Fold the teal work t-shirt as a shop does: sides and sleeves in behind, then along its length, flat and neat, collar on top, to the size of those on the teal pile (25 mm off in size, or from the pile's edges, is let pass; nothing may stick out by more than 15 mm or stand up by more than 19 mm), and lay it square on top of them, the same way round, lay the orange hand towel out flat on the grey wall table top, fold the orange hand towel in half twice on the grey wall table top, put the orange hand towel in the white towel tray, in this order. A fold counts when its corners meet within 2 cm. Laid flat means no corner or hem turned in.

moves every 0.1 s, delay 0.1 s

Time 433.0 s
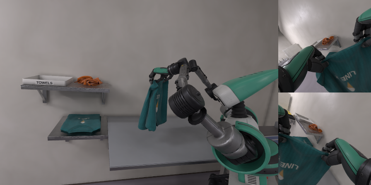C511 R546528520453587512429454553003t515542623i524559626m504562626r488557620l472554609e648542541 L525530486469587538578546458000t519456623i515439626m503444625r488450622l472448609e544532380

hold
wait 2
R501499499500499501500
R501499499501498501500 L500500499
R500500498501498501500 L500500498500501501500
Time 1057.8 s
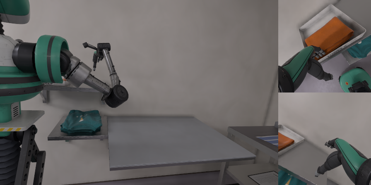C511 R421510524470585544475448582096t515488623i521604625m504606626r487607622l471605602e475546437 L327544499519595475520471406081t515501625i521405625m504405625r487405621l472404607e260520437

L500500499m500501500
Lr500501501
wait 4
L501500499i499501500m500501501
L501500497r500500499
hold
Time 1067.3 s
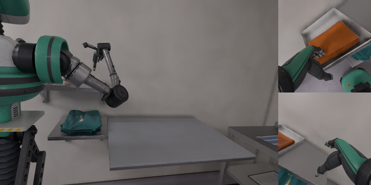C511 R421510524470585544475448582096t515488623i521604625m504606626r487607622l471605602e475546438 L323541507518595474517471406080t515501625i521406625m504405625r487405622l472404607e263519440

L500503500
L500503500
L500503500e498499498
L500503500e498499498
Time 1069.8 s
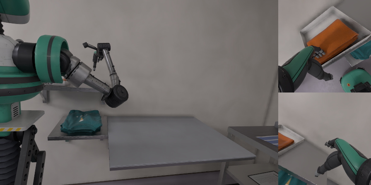C511 R421510524470585544475448582096t515488623i521604625m504606626r487607622l471605602e475546437 L324543504518595475517472406080t515501625i521406625m504406625r488405622l472404607e261519438

L503501495
L503501495
L502500495m500500501
L502500495r500500499
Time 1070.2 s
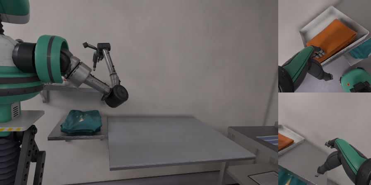C511 R421510524470585544475448582096t515488623i521604625m504606626r487607622l471605602e475546437 L325543502518595475517472406080t515501625i521406625m504406625r488405622l472404607e261519438

L502501495
L502501496m499501500
L501501497m499502500
L501500497
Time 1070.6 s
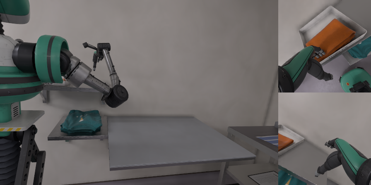C511 R421510524470585544475448582096t515488623i521604625m504606626r487607622l471605602e475546437 L326543501518595475517472406081t515501625i521406625m504404626r488405621l472404607e261520438

Lm500503500
Lr500501501
Lm500503500
Lm500503500
hold
Lm500503500
Li500500501
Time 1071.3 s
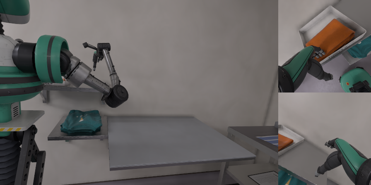C511 R421510524470585544475448582096t515488623i521604625m504606626r487607622l471605602e475546437 L326543500518595475517472406080t515501625i521406625m504405625r487405622l472404607e261520438

Lr500501500
L501501498
hold
L502500498i500500499m500503500
L502500498
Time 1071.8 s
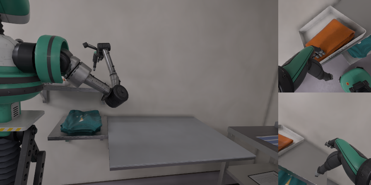C511 R421510524470585544475448582096t515488623i521604625m504606626r487607622l471605602e475546437 L327543500518595475517472406080t515501625i521406626m504406625r488406622l472404607e261520438

L502500497
hold
L501500498
hold
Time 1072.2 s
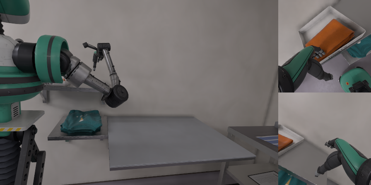C511 R421510524470585544475448582096t515488623i521604625m504606626r487607622l471605602e475546437 L327543499518595475517471406080t515501625i521406625m504406625r487406622l472404607e261520438

hold
Lm500501501
hold
L500501499
Lr500499500
hold
Lm499501500
L500501501
L500501503m500501499
L499501504
L498501505
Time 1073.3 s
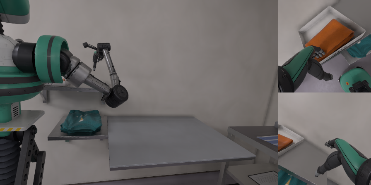C511 R421510524470585544475448582096t515488623i521604625m504606626r487607622l471605602e475546437 L327543500518595474517471406080t515501625i521406625m504406626r487405622l472404607e261520438

L498500506
L498500506
L498500506500501500500
L498501505i500498501m500499501
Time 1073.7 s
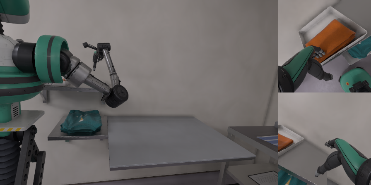C511 R421510524470585544475448582096t515488623i521604625m504606626r487607622l471605602e475546437 L327543501518595474517471406079t515501625i521407625m504407625r487406622l472404607e262520438

L498501504500501500500
L498501503499501500500i500498500m500499501
L498500503m500499500
L498500502500501500500
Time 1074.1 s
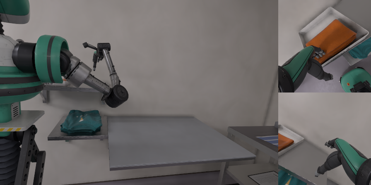C511 R421510524470585544475448582096t515488623i521604625m504606626r487607622l471605602e475546437 L326543503518595474515471405080t515501625i521406626m504407626r488406622l472404607e262519439

L499501502m500498500
hold
Li500499499
Lm499498500
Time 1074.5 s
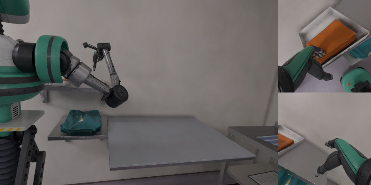C511 R421510524470585544475448582096t515488623i521604625m504606626r487607622l471605602e475546437 L326543504517595474515471405080t515501625i521405625m504406625r488405622l472404607e262519439

Lr500499499
L500500500
L500497500
L499492500r500499500
L499485501
L498479501501500500500i500501501m500499500r500500501
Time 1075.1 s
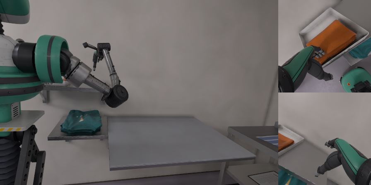C511 R421510524470585544475448582096t515488623i521604625m504606626r487607622l471605602e475546437 L326541504517595474515471405081t515501625i521405625m503405625r487405621l472404607e262519439

L496476503505499500500m501501500
L493477506508498501500
L490482509509498501500
L488488512509498501500
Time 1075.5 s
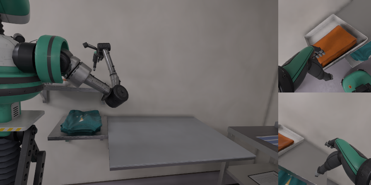C511 R421510524470585544475448582096t515488623i521604625m504606626r487607622l471605602e475546437 L324533505517596480516477404081t515501625i521406626m504405625r488405622l472404607e262516439

L485493515509499502500
L482494518510499502500
L480495521510499502500
L479497522509500502500e493499493
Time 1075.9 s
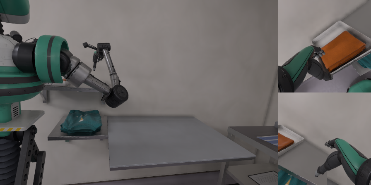C511 R421510524470585544475448582096t515488623i521604625m504606626r487607622l471605602e475546437 L318529511515599492518490402080t515501625i521406626m504405625r488405622l472404607e259515437

L480498521508500502500e493499493
L482499519507500501500e495499495
L487500514505500501500
L492500509503501501500
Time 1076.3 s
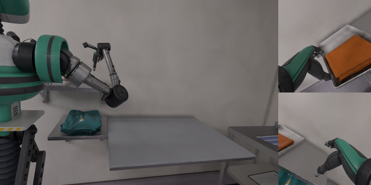C511 R421510524470585544475448582096t515488623i521604625m504606626r487607622l471605602e475546437 L310528520512599503518501402080t515501625i521406626m504405625r488405622l472404607e257514435

L496500504
L499500501501500500500
hold
hold
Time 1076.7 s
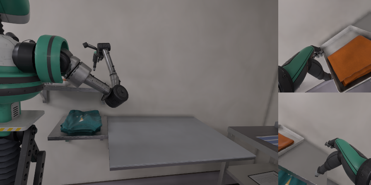C511 R421510524470585544475448582096t515488623i521604625m504606626r487607622l471605602e475546437 L307528523511599506518504402080t515501625i521406626m504405625r488405622l472404607e257515434

hold
L496500498
L491500495
L482499490
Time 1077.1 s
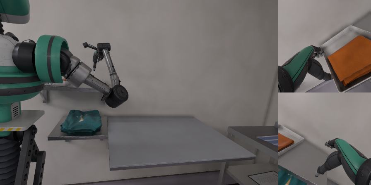C511 R421510524470585544475448582096t515488623i521604625m504606626r487607622l471605602e475546437 L307528522511599506518504402080t515501625i521406626m504405625r488405622l472404607e256515434

L475499485
L471499480501500500500
L471500477
L473502475
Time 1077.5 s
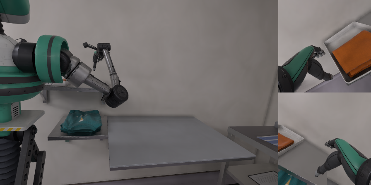C511 R421510524470585544475448582096t515488623i521604625m504606626r487607622l471605602e475546437 L297528515511599507518505402080t515501625i521406626m504405625r488405622l472404607e250515426

L476506474
L479511474
L483514476
L489512481
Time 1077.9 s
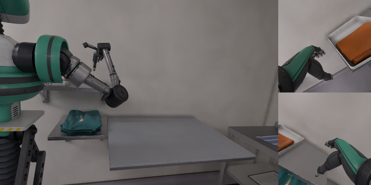C511 R421510524470585544475448582096t515488623i521604625m504606626r487607622l471605602e475546437 L288531505511599508518505402080t515501625i521406626m504405625r488405622l472404607e243516413

L494509488
L497504494
hold
hold
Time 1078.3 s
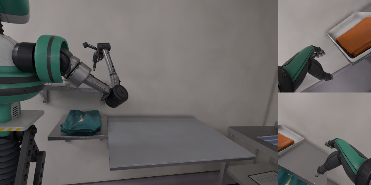C511 R421510524470585544475448582096t515488623i521604625m504606626r487607622l471605602e475546437 L286534500511599507518505402080t515501625i521406626m504405625r488405622l472404607e241516405

hold
L500500500
R500500498 L500500499t500501500i500499500l500499500
R500500496 L499499496
R501501493 L498496491501499501500t500503500i500497500m500497500r500497500l500497499
